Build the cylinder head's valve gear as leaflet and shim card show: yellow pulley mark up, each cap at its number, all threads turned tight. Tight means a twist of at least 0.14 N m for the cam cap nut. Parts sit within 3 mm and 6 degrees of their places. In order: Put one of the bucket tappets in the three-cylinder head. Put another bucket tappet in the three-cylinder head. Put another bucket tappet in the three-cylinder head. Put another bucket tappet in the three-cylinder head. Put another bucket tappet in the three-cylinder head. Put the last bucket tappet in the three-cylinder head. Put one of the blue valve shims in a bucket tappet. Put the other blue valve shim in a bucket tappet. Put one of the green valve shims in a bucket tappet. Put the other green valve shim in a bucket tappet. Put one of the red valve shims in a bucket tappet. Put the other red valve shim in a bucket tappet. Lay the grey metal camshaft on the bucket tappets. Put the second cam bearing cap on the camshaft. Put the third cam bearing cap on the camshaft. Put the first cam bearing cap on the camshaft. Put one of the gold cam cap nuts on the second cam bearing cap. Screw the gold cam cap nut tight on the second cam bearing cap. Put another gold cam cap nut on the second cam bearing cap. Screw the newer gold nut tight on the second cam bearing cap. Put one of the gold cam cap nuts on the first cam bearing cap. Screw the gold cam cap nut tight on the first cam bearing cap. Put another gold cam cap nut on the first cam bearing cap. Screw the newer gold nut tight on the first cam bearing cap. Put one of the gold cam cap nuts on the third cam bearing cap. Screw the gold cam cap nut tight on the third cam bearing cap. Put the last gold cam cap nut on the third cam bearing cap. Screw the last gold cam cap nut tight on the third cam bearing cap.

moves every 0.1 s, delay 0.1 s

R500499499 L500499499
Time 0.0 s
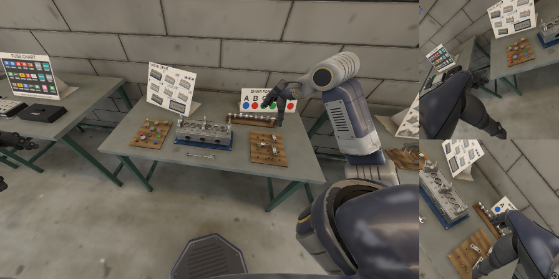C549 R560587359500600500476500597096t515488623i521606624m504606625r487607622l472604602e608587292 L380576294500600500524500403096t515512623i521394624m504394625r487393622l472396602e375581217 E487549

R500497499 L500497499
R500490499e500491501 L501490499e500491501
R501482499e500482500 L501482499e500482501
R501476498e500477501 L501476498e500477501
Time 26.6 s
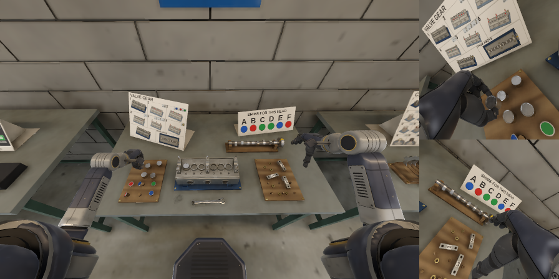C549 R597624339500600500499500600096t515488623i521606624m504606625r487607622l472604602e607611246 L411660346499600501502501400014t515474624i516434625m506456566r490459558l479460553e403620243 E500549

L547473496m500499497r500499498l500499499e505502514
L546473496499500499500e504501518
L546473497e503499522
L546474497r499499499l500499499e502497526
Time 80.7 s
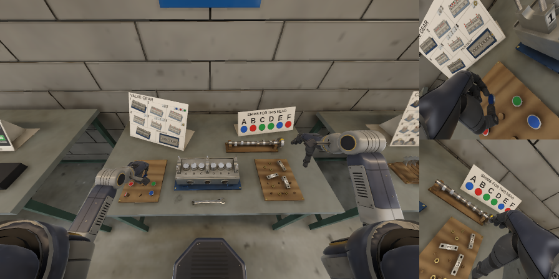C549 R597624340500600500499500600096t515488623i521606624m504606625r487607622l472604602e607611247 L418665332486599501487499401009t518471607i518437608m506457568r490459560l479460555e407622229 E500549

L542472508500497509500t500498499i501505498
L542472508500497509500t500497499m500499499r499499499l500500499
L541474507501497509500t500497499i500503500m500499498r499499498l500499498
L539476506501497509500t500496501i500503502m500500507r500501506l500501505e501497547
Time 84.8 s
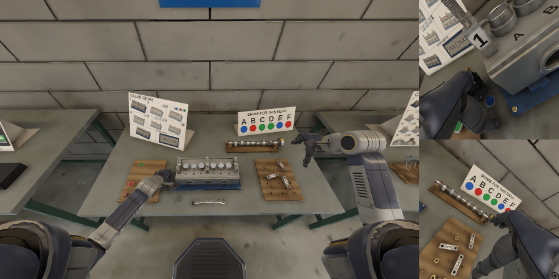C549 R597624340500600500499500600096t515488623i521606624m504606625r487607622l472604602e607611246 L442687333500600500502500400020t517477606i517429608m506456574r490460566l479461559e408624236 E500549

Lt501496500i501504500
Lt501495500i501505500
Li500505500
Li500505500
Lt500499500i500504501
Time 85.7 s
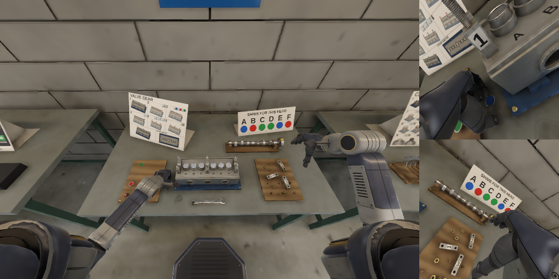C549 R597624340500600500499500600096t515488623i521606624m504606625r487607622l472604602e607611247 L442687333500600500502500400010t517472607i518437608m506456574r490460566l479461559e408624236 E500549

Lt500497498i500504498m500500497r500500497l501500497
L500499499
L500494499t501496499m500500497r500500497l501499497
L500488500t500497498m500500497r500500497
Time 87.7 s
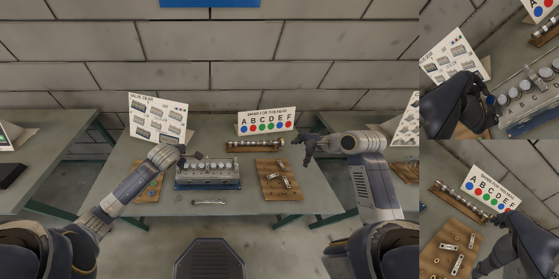C549 R597624339500600500499500600096t515488623i521606624m504606625r487607622l472604602e607611246 L471639337500600500502500400010t518471607i518436608m506455565r490458558l478459552e413621269 E500549

L553503507e532491537
L553506506e534491532
L551511506e535491526
L547516506e533493520
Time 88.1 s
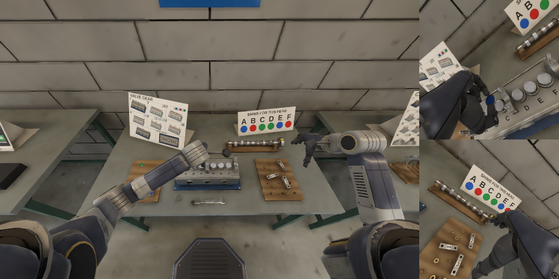C549 R597624339500600500499500600096t515488623i521606624m504606625r487607622l472604602e607611246 L495640340500600500502500400010t518471607i518436608m506455565r490458558l478459552e427617286 E500549

L536520504e526497511
L524524502e517501503
L512523501
L503520499
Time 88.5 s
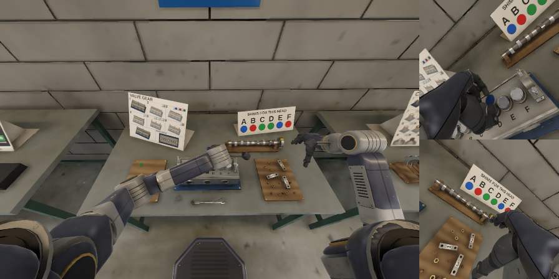C549 R597624339500600500499500600096t515488623i521606624m504606625r487607622l472604602e607611246 L511649343499600500502500400010t518471607i518436608m506455565r490458558l478459552e438615292 E500549

L499511499
L499503499
L499500499
hold
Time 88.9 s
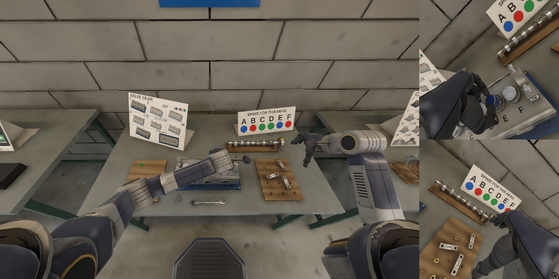C549 R597624339500600500499500600096t515488623i521606624m504606625r487607622l472604602e607611246 L513655343500600500502500400010t518471607i518436608m506455565r490458558l478459552e439617290 E500549

L499500499
L499503499501500498500
L499506498502500497500
L499506498502500497500
L499505499
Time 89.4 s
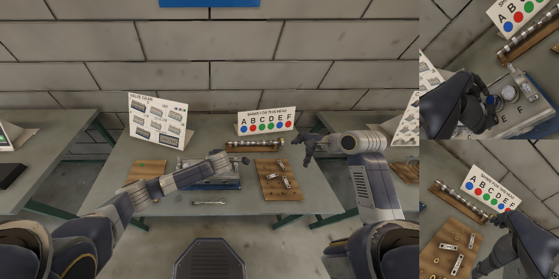C549 R597624339500600500499500600096t515488623i521606624m504606625r487607622l472604602e607611246 L513656343502600501502501400010t518471607i518436608m506455565r490458558l478459552e438618289 E500549

L499503499
hold
hold
hold
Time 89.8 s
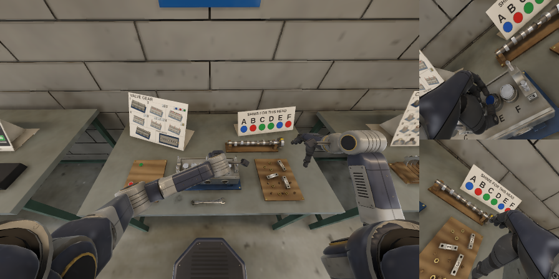C549 R597624339500600500499500600096t515488623i521606624m504606625r487607622l472604602e607611246 L513658343504600502502502400010t518471607i518436608m506455565r490458558l478459552e437619287 E500549

Lt500499500i501503499
Lt500501500i500501500
Lt500502500i500498500
Lt500503500i499496500
Lt499505500i499494500m500500501r500500501l500500501
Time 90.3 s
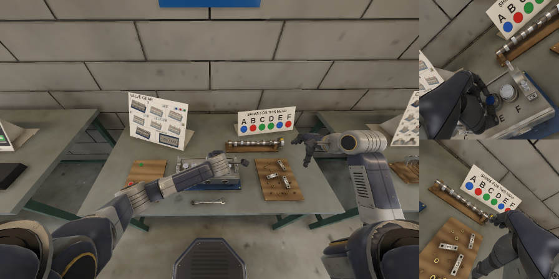C549 R597624339500600500499500600096t515488623i521606624m504606625r487607622l472604602e607611246 L513658343504600502502502400011t518472607i518437608m506455565r490458558l478459552e437619287 E500549

Lt499505500i499493500m500501505r500500503l501502502
Lm500501507r500500504l501502503
Li500498499m500500506r500500502l501502503
Lm500500504r500500502l500500502
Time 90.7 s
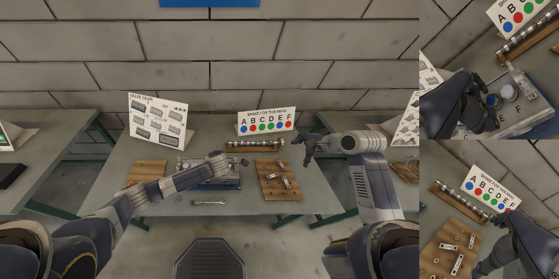C549 R597624339500600500499500600096t515488623i521606624m504606625r487607622l472604602e607611246 L513658343504600502502502400020t517478607i517429608m506456569r490459560l479461555e437619287 E500549

Lm500500503r500500502l500500502
L499495499
L498487499r500500502l500500502
L492478497500501501500r500500502
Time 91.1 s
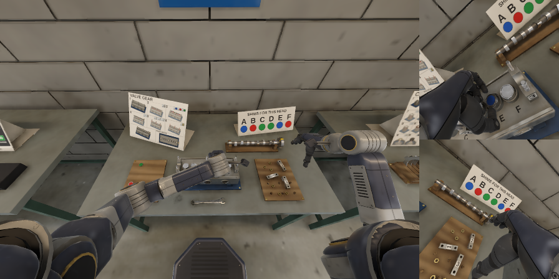C549 R597624339500600500499500600096t515488623i521606624m504606625r487607622l472604602e607611246 L513657343504600502502502400021t517478607i517429607m506456574r490459563l479461557e437619288 E500549

L483473494501502502500l500500502e489495503
L472474491501503504500r500501501e481496499
L462477488501504505500r500501501e475500492
L456483486501505507500e470502485
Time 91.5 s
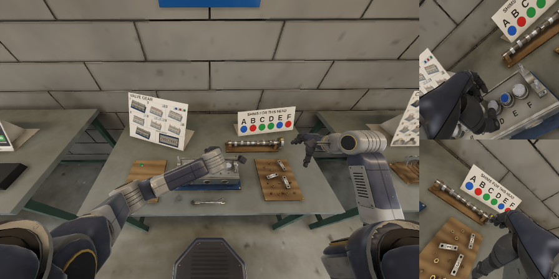C549 R596624339500600500499500600096t515488623i521606624m504606625r487607622l472604602e607611246 L506647341500600503499503400021t517478607i517429607m506456574r490459565l478461559e432617288 E500549

L452489485501507508500e468502480
L451493484501508509500e466502476
L450497484501507510500e466501472
L450498484501507510500e465497470
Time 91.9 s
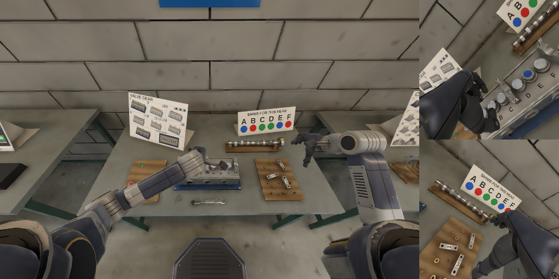C549 R597624339500600500499500600096t515488623i521606624m504606625r487607622l472604602e607611246 L486641335490599506489505401021t517478607i517429607m506456574r490460566l478461560e418619279 E500549

L450499484501508510500e462492468
L453500485501507509500e462487469
L457501486501506508500
L463503488500504506500
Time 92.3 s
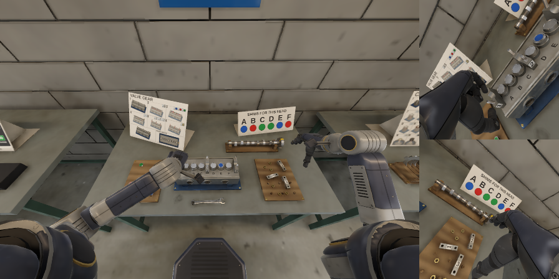C549 R597624339500600500499500600096t515488623i521606624m504606625r487607622l472604602e607611246 L464641328477597510477505403021t517478607i517429607m506456574r490460566l478461560e402616264 E500549

L471505491500502503500
L475510492500502503500
L472518491500503504500
L467525489501504505500
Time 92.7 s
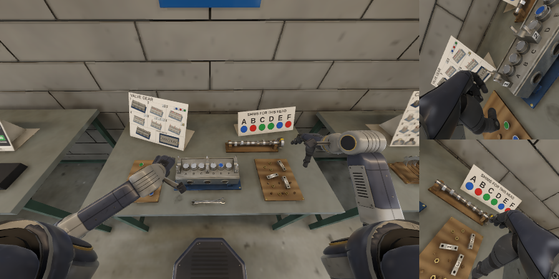C549 R597624339500600500499500600096t515488623i521606624m504606625r487607622l472604602e607611246 L450644324471595512472503404021t517478607i517429607m506456574r490460566l478461560e392609252 E500549

L463530488501505506500
L461532487501506507500
L462532487501506507500
L467532489501505505500
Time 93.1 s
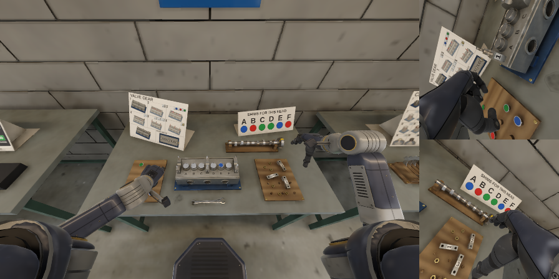C549 R597624340500600500499500600096t515488623i521606624m504606625r487607622l472604602e607611247 L434656320463591516465502406021t517478607i517429607m506456574r490460566l478461560e384600237 E500549

L476532492501503504500e495489492
L486528495e496494503
L495522498500501501500
L499515499
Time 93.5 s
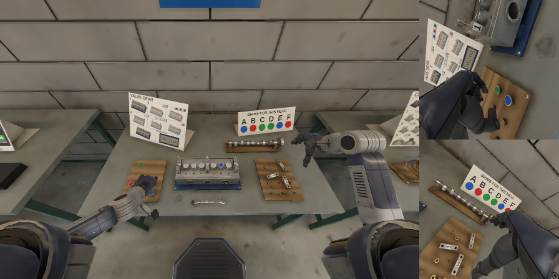C549 R597624340500600500499500600096t515488623i521606624m504606625r487607622l472604602e607611247 L423670316458589519460500408021t517478607i517429607m506456574r490460566l478461560e382595232 E500549

L500506499
hold
hold
hold
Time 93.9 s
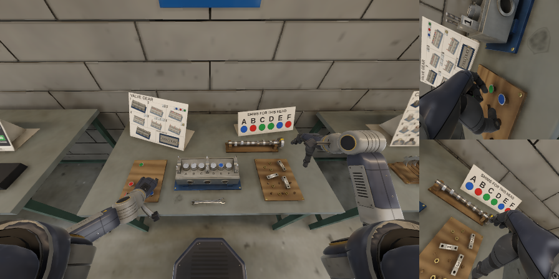C549 R597624340500600500499500600096t515488623i521606624m504606625r487607622l472604602e607611247 L423674316458589519459500409021t517478607i517429607m506456574r490460566l478461560e382596232 E500549

L501507500
L501515500
L501517499
L500514499
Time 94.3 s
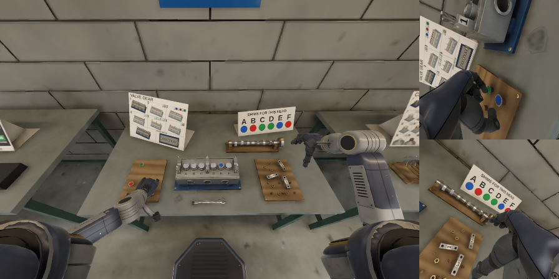C549 R597624340500600500499500600096t515488623i521606624m504606625r487607622l472604602e607611247 L423677316458589519459500409021t517478607i517429607m506456574r490460566l478461560e384599232 E500549

L500508499
hold
hold
hold
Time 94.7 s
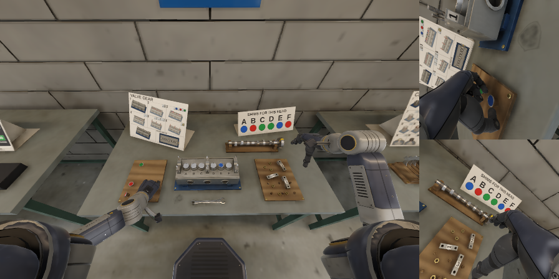C549 R597624340500600500499500600096t515488623i521606624m504606625r487607622l472604602e607611247 L423681316458589519459500409021t517478607i517429607m506456574r490460566l478461560e385601231 E500549

Lt500495499i500505500
hold
Li501505500
Lt501498500i501505500
Li501505500
